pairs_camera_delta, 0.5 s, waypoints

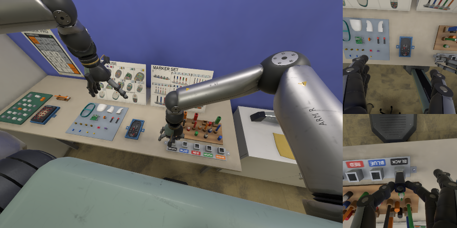R 13 136 653, 0 58 82, -99 -13 9, 18, tips 0 -18 144, 23 77 145, 0 18 146, -23 77 145. L -286 -97 531, 0 58 81, 98 17 -12, 126, tips 0 76 145, 23 -74 147, 0 -74 147, -23 -74 147. Base. Camera 704, 0 -58 -81

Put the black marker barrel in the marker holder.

R: position x=+0 y=+0 z=+0 rotation rx=-0.1 ry=+0.3 rz=-0.2 grip=+7 thumb thumb_x=+0 thumb_y=-4 thumb_z=+0 index index_x=+0 index_y=+13 index_z=-7 middle middle_x=+0 middle_y=+3 middle_z=+0 ring ring_x=+0 ring_y=+13 ring_z=-7 | L: position x=+0 y=+0 z=+0 rotation rx=-0.3 ry=+0.1 rz=-0.1 | base forward=+0 left=+0 turn_left=+0.0
